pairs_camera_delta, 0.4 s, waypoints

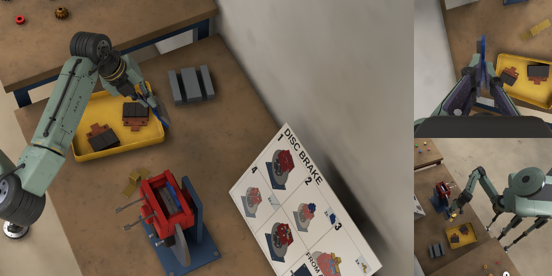R -149 -95 1700, 42 41 81, -85 49 20, 5. Base. Camera 1722, 2 -51 -86

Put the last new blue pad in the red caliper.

position x=+1 y=+90 z=-142 rotation rx=-7.6 ry=-7.5 rz=+0.8 grip=-4 | base forward=+0 left=+0 turn_left=+0.0
